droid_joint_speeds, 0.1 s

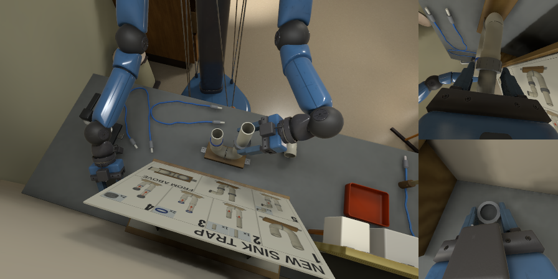R joints 21 31 51 31 -38 -41, 740 -398 24, 76 4 -64, 5 -100 0, 49. L joints -1 38 67 52 -104 -82, 629 38 183, -9 -76 -64, 99 -11 -1, 59. Torso joints 732. Base. Camera 850 -79 767, -37 3 -93, 6 100 0

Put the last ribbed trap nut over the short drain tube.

[0.00, 0.02, -0.05, 0.01, 0.02, -0.02, 0.56, -0.08, -0.70, 1.17, -0.41, 0.82, 1.30, 0.37, 0.000, 0.000, 0.000, 0.00]
